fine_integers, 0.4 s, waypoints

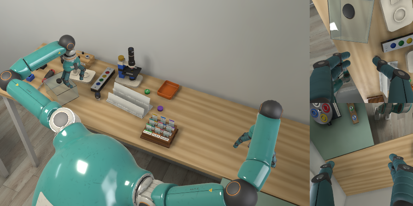R 435 -422 1080, 0 0 -100, 0 100 0, 126, tips 0 -75 146, 12 74 147, -12 74 147. L 359 505 947, -1 -1 -100, 99 -11 -1, 52, tips 0 35 145, 12 -34 146, -12 -34 146. Base. Camera -382 -601 2140, 53 43 -73, 63 -77 1
43471,-42223,108023,17,31407,14,12610,0,-7488,14559,1152,7362,14674,-1151,7362,14674,35897,50550,94718,23380,20975,-171,5241,0,3530,14525,1152,-3432,14621,-1151,-3408,14629,0,0,0

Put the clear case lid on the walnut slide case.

43471,-42218,108036,17,31408,3,12610,0,-7487,14560,1152,7361,14675,-1151,7361,14675,33526,61279,94643,24002,20204,98,5235,0,3541,14521,1151,-3462,14627,-1152,-3415,14621,-1,8,0
